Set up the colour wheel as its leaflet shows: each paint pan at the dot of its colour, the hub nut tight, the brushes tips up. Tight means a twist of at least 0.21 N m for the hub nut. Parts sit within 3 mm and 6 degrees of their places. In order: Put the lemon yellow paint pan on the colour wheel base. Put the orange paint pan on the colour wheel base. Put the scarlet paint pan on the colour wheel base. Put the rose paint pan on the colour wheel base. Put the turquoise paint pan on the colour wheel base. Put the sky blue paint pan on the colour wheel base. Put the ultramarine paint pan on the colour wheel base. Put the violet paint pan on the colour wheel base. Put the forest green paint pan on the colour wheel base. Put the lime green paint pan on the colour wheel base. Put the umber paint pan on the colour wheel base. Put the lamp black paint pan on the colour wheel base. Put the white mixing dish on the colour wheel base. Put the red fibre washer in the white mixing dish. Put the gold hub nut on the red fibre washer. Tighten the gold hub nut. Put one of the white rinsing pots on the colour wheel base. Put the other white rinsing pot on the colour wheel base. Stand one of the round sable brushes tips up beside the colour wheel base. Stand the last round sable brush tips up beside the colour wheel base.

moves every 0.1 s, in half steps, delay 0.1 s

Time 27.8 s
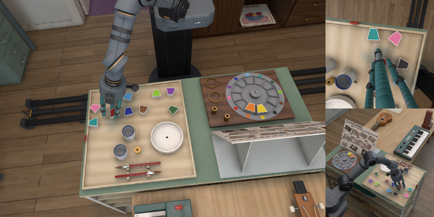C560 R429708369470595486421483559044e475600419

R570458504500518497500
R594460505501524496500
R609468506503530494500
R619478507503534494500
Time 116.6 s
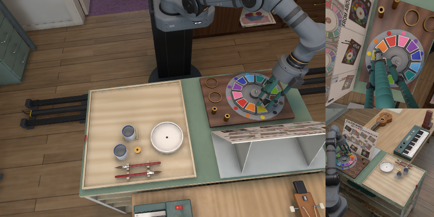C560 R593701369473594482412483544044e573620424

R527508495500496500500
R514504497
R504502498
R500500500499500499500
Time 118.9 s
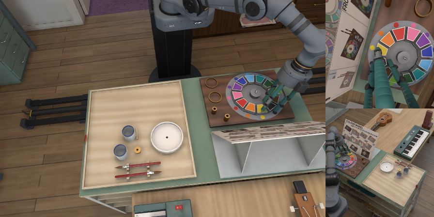C560 R597706368473594480411484543053e576625424

R483472495503490500500
R464462491507480501493
R441458487513466501500
R419462482517454502492
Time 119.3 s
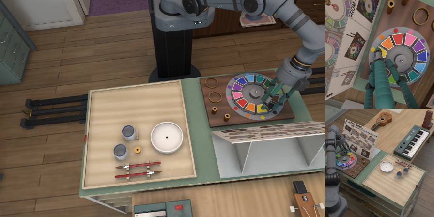C560 R592699367475595480407482533046e569617423

R400474476520444502500
R390486475523438502491
R384496472521434501500
R383500473520432499493
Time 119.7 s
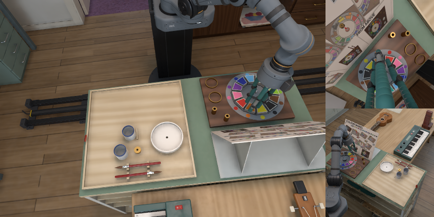C560 R570695362481597485403479488034e550606419

R383502473517430499500
R386502473517430499495
R386504473515430498500
R386508473515430495497
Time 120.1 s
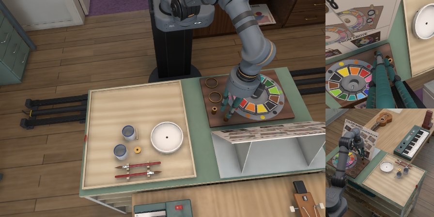C560 R545695356488599490422485439025e530603414

R386510473514430497500
R391512473513432495500
R401518477508438494500
R410526479507446495500
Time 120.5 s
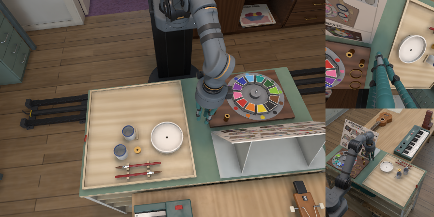C560 R518698350496600497467496406023e512606407

R427530482504458496500
R446530485503470497500
R463522490501480499500
R477514495500488500500
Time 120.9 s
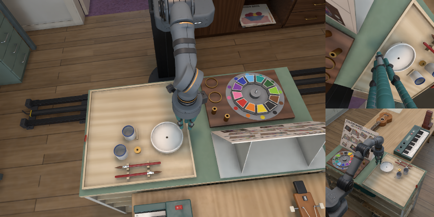C560 R506704347499600500491500400023e503612402

R489508498
hold
R501500501500500500500
hold
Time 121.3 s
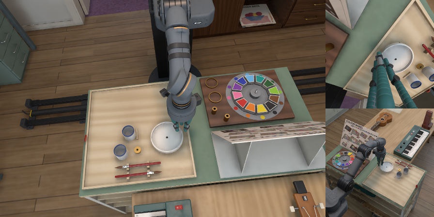C560 R504705347499600500493500400023e502612402

R500500500
R499506499
R499512499
R500520500
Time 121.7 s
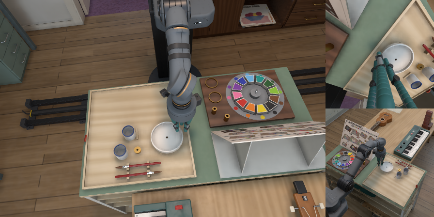C560 R504706347499600500493500400023e502613402

R500524500
R500518500
R500510500500500500477
hold
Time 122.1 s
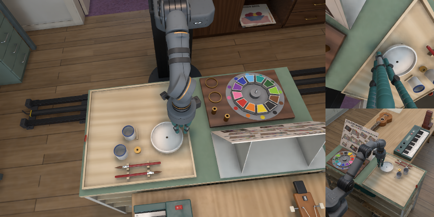C560 R504710347499600500493500400021e502614401

R500500500
hold
R500498500
hold
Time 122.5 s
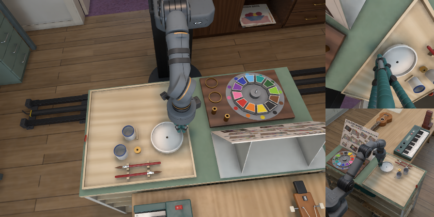C560 R504710347499600500493500400006e502614401

hold
hold
hold
R500492500
R504484501500498500500
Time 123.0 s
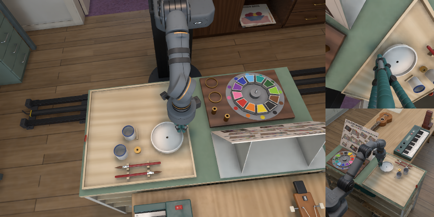C560 R504710347500600500493500400006e502614401

R515468511501490501500
R529454522501480501500
R552446538500466500500
R571448552500454500500
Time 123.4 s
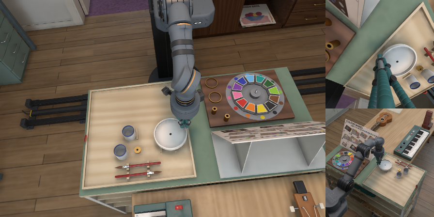C560 R511701351500600500508500400006e505607406

R587458565501444501500
R599470573501436501500
R606480577501430501500
R606484579503430500500
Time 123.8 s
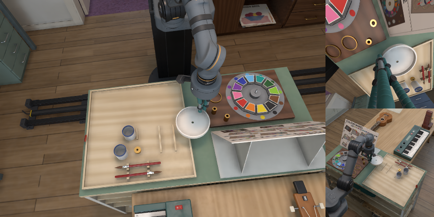C560 R531694366499600499552500415006e515597418

R605488578503430500500
R608490578503428500500
R608492578501428501500
R605494578501430501500
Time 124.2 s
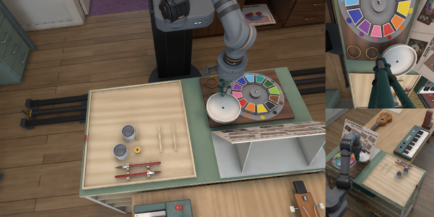C560 R554692383498600500588501453006e527593427

R596502573501436499500
R587512565501442499500
R571520552501454499500
R557522542501466499500
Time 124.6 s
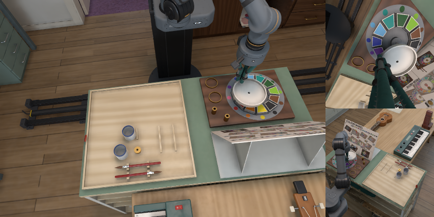C560 R572694397498600501600502495006e537593433

R536518528500480497500
R520512516499488499500
R509506505
R504502501
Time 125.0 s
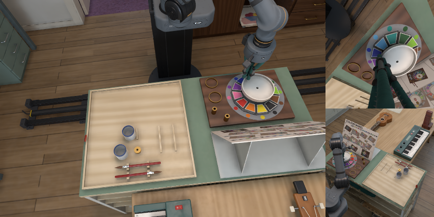C560 R578697401498600500600502506006e541594434

hold
hold
R499502499497500497500
R498508496
R497514497497500497500
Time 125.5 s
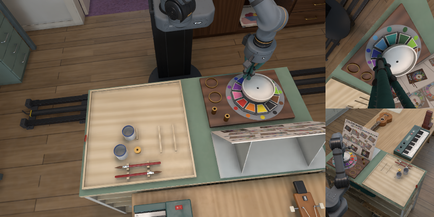C560 R578698401499600499600501506006e541594434

R497522497
R499524499
R499524499499500499500
R500516500
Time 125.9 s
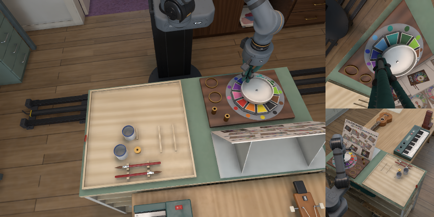C560 R578702400500600499600500506006e542595433

R500508500
hold
hold
hold
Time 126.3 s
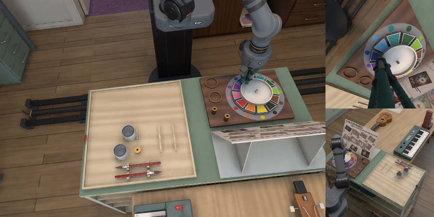C560 R578704400501600498600499506006e542596433

R500500500500500500516
hold
hold
hold
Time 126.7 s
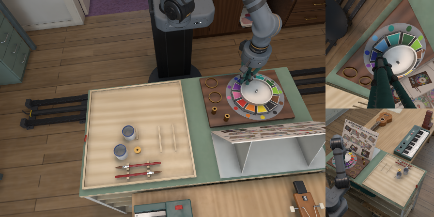C560 R578704400501600498600499506021e542596433

hold
hold
R500496500
R499490499500502500500
R490482496500508500500
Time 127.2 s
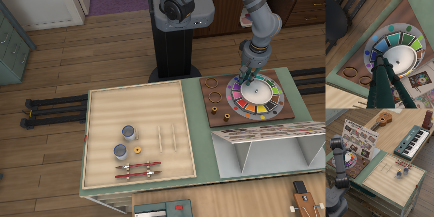C560 R578704400501600498600499506022e541595433

R474472490500516497500
R453466481501530496506
R427466470504546493500
R408472461504558490511
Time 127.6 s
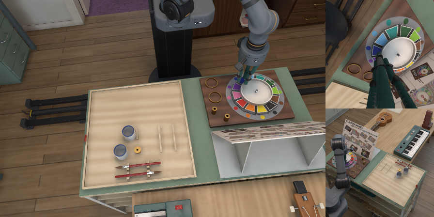C560 R568697396504600498599496484026e532591433

R394478456505566488500
R388484453508570488506
R386486452510570490500
R386488452512570490506
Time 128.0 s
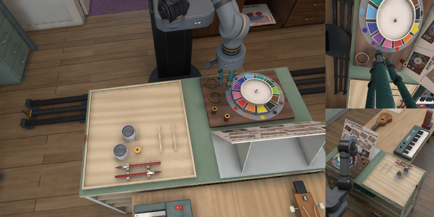C560 R547693388511599499581491442038e514589431

R388490453512572490500
R388490453514572491503
R388490453514572491500
R389492455515570490503
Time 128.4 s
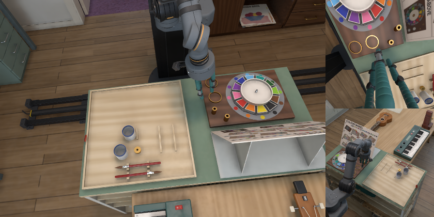C560 R523691378519598501539494408045e498590427

R389492455517570491500
R392494455518566492500
R399498459517560491500
R412502465514552494500
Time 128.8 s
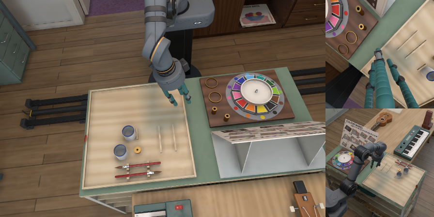C560 R500689368527596502489505401048e484596419

R427506470513542495500
R447506478508530497500
R465506484504518498500
R483504492501508499500
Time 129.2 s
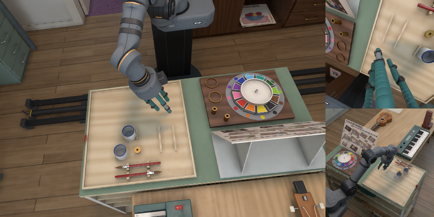C560 R486690363531595502462515409048e476602415

R494502497
hold
hold
hold
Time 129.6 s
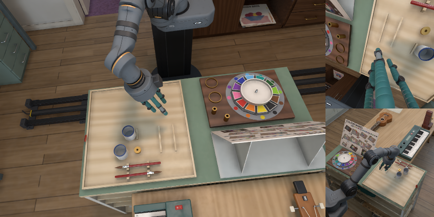C560 R484690362531595502460515410048e475602414

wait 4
B499498500
B499490500
R500498500 B500479500
B501468500
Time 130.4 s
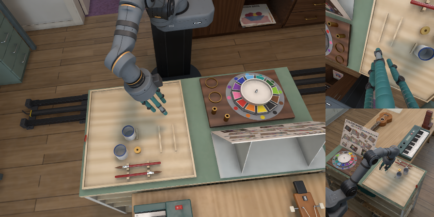C560 R482690362531595502460515410048e471602414

B500458499
B499449499
R497500503500500500500 B500443499
B500438500
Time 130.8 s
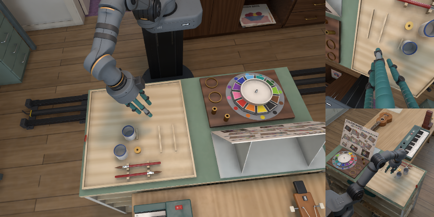C560 R463690360531595502460515410048e450602412

B500434500
B500433499
B500434499
B500436499
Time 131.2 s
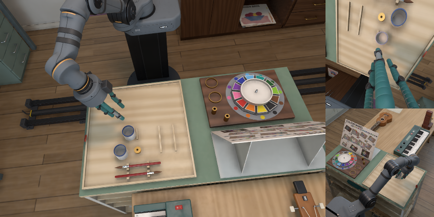C560 R434691358531595502459515410048e421602410

B500440499
B500446499
B500455500
B500464500
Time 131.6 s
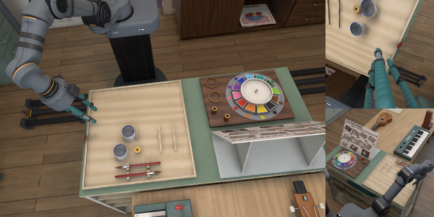C560 R408691356531595502459515410048e397602408

B500473500
B500484500
hold
hold
